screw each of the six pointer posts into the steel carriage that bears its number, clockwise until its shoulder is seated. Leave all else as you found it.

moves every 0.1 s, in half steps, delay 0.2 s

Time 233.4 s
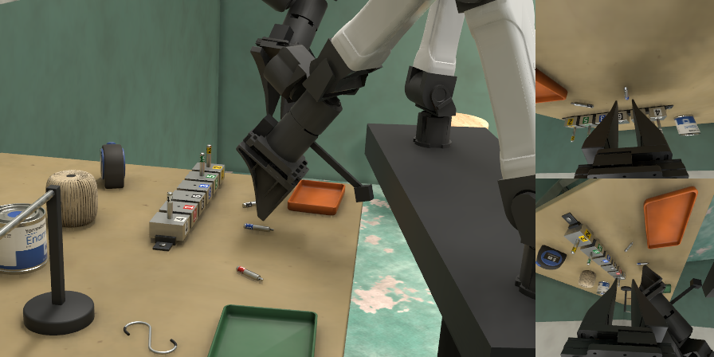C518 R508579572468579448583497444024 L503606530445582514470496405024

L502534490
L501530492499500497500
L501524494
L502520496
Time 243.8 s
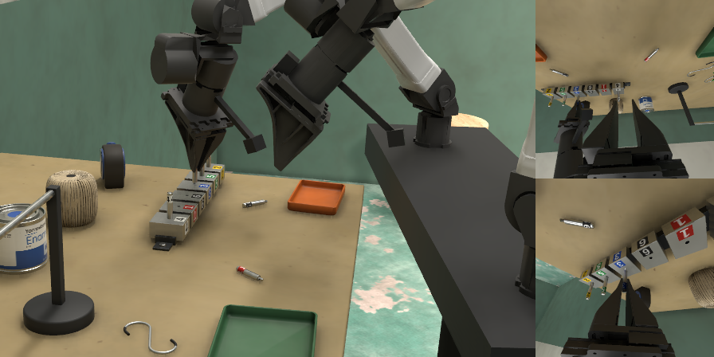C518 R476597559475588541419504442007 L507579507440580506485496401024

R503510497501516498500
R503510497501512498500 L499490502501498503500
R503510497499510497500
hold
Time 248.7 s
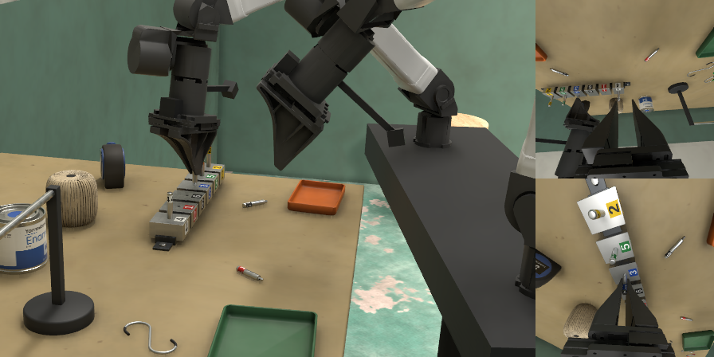C518 R476599559491599490563498422007 L507579507440580506486496401024

R497500507506628502500
R499498508506628501500
R499500508506628501500
R499500508508628501500
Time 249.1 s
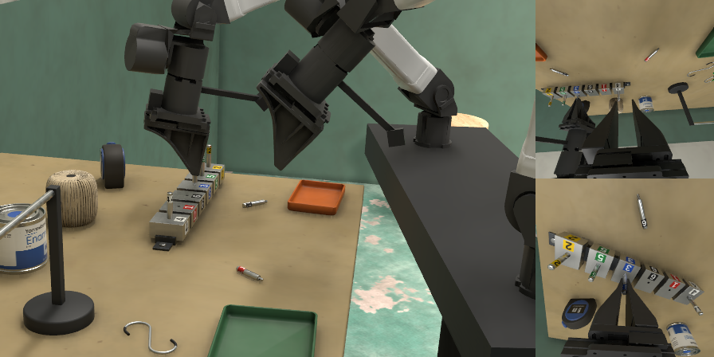C518 R476599559487599502491501400007 L507579507440580506486496401024

R500498509508630501500
R500498509508628501500
R504500502506626501500
R506498496504610500511
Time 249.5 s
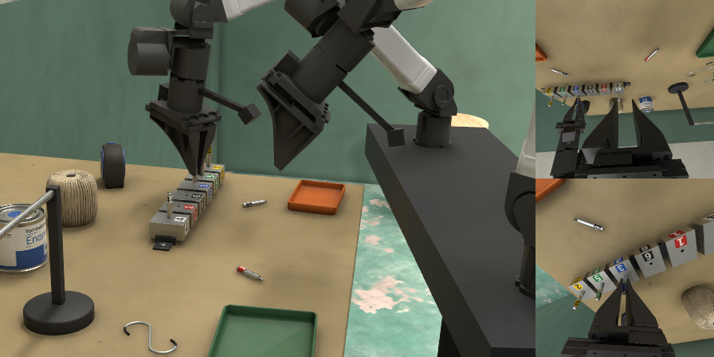C518 R476599559494599514418504443007 L507579507440580506486496401024

R498498504502530501500
R493498510499440502500
R498498499496386500500
R501498492494372499500
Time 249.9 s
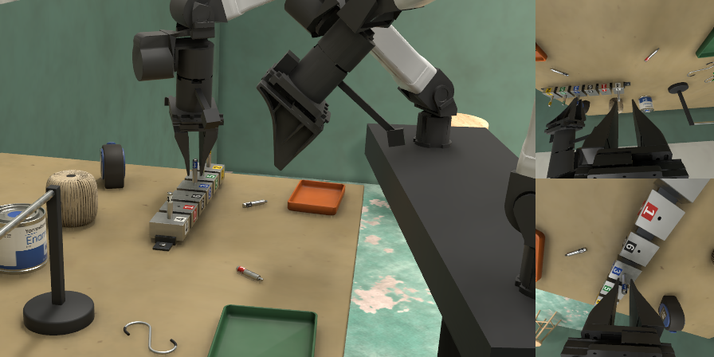C518 R476599559498599517406504465018 L507579507440580506486496401024

R501498494494374499500
R496498494493372501500
R496498494494370504500
R495500491494370504500
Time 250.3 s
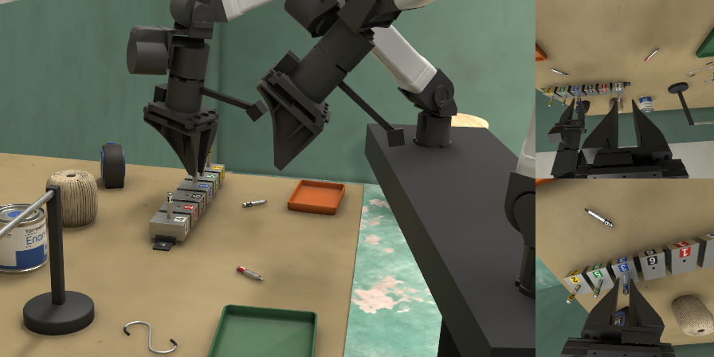C518 R477599559489599506467502406018 L507579507440580506486496401024

R499500493493372501500
R501498494494372499500
R502498496494372499500
R503498497494372499500
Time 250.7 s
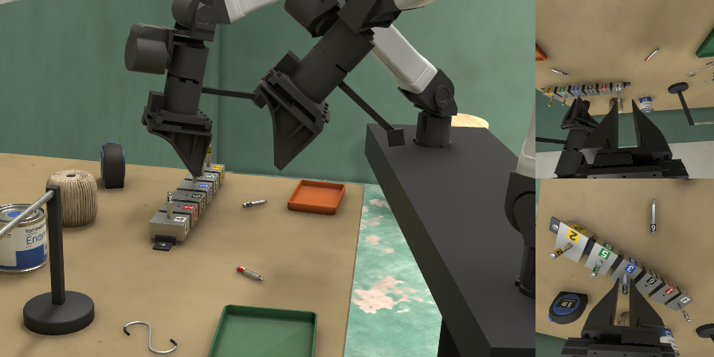C518 R476599558490599491552498415018 L507579507440580506486496401024

R504498495494374499500
R504500495494374499500
R506500496494372499500
R505500498494374498500
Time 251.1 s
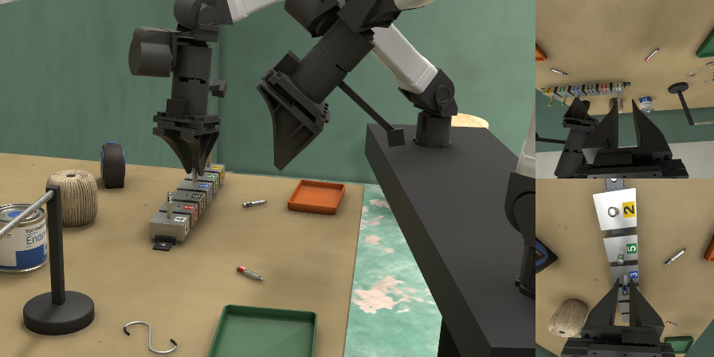C518 R476599558503599483600496496018 L507579507440580506486496401024

R505498504494372498500
R499496506494392498482
R501498494496472500500
R504498491500560500500
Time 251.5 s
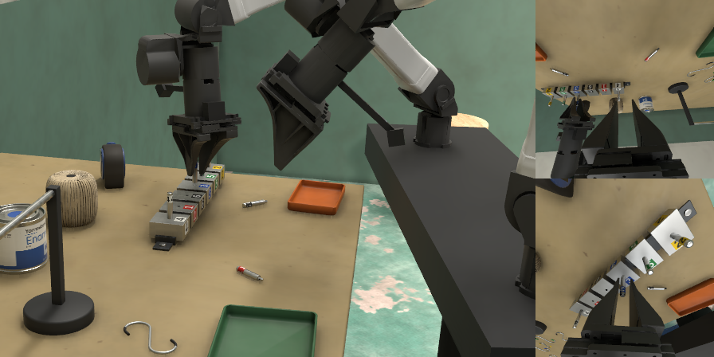C518 R476599559515598488575496566007 L507579507440580506486496401024

R500498500504612502500
R495498507506626502500
R494498504506628502500
R495496502504628502500
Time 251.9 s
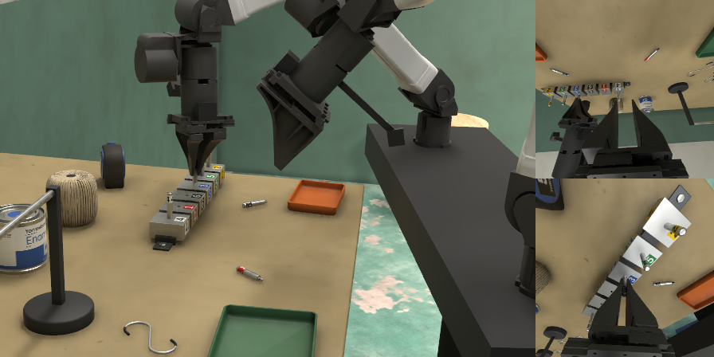C518 R476599559506599484599496509007 L507579507440580506486496401024

R493496501503628503500
R492494503505628504500
R492494503505628504500
R492494503505626504500
